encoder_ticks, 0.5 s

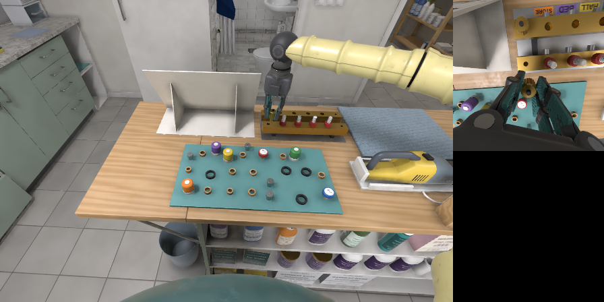R joints 102 43 78 95 -81 -86 -103, 798 -204 138, -1 0 -100, -44 -90 1, 25. Torso joints 653. Base. Camera 131 -4 623, 70 -3 -72, -4 -100 0
3213,2537,2936,3127,1126,1067,874,25,653,0,0,2048

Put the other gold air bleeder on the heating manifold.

3212,2509,2927,3069,1130,1073,845,0,653,0,0,2048
